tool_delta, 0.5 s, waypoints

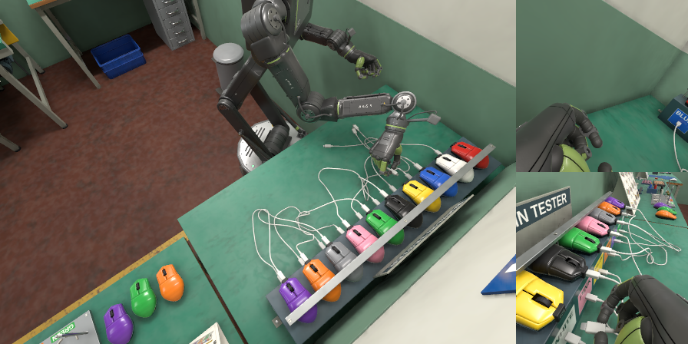R 401 755 402, 31 85 -43, -81 0 -59, 2, tips 16 34 107, 20 56 110, 7 45 63, -10 43 56, -22 41 51. L 435 765 856, 16 48 -87, -98 0 -18, 9, tips 18 -29 106, 17 -64 108, 6 -43 74, -10 -41 66, -22 -39 59. Base. Camera 855, -5 87 48, 100 5 0

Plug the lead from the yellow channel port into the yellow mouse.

R500500500500500500498t501507497i501489493m500499501r500500500l500500500 L500500500500500500499t499500500i500500500m500500500r500500500l500500500
